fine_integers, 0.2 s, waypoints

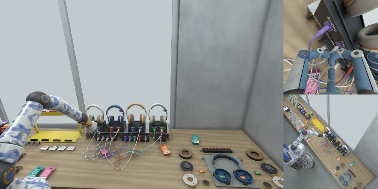R 730 -76 108, 59 -5 -80, 35 -88 32, 2, tips 0 -10 132, 7 4 130, -6 6 133. Base. Camera -289 -551 784, 94 8 -33, 7 -100 -4
72974,-7596,10827,27305,6492,8780,192,0,-963,13230,745,359,12958,-646,625,13339,0,0,0

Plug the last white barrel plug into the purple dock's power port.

72981,-7791,10698,27303,6497,8781,0,0,-655,13005,672,382,12957,-192,73,12868,15,-1,1
